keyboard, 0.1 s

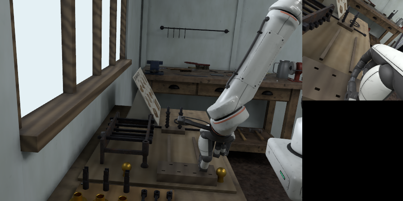R 195 437 823, -7 99 10, 20 -9 98, 0, tips 24 51 154, 26 80 156, 9 62 94, -14 57 84, -30 58 75. Base. Camera 481, 1 26 97, 100 -5 0

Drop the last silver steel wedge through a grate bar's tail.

> r11 w1
